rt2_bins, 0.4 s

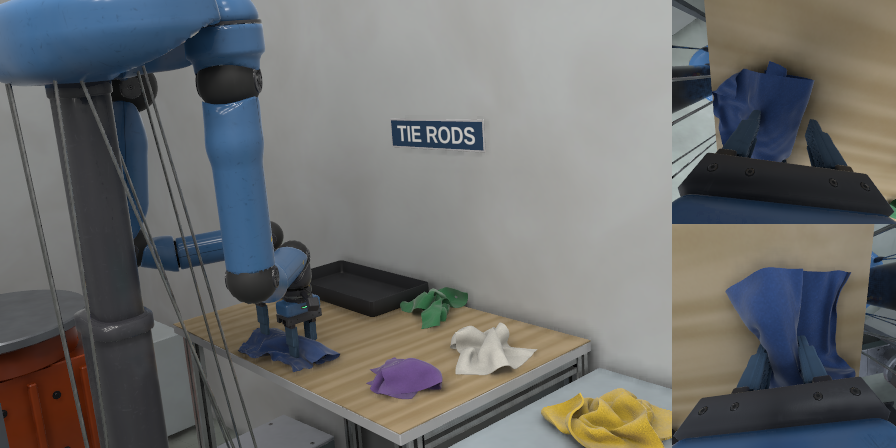R 310 -6 874, 0 0 -100, -100 1 0, 38. L 317 105 906, 0 0 -100, 100 -1 0, 64. Base. Camera -632 -1452 1544, 58 78 -22, 79 -61 -9

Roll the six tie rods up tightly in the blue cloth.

0 128 128 128 128 128 128 165 128 128 121 128 128 128 82 128 128 128
